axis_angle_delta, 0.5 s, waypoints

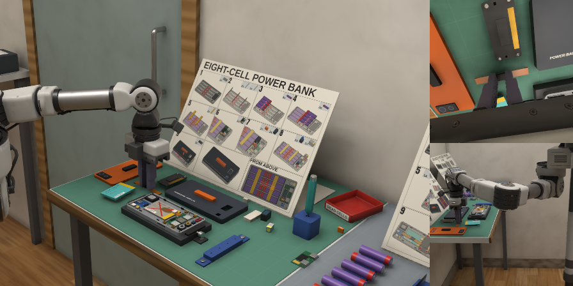R 648 173 865, 0 0 -100, 26 -97 0, 15. Base. Camera 132 -912 1466, 51 77 -38, 84 -53 3

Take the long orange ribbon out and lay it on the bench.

position: 0.0 0.0 -0.1; rotation: 0.72 0.69 0.07 0.2; gripper: 3.0
base: 0.0 0.0 0.0
